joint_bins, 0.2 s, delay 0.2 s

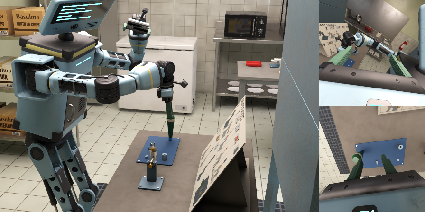R joints 100 14 -82 75 -100 92 51, 555 -51 180, 13 2 -99, 15 -99 0, 54. L joints 68 48 -4 126 -64 67 12, 337 168 506, 21 -97 -12, -94 -23 25, 110. Torso joints 499. Base. Camera 875 -1691 823, -21 92 -35, 98 22 1

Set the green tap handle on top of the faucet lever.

126 118 127 114 128 127 120 124 128 128 128 128 128 128 128 255 128 128 128 128
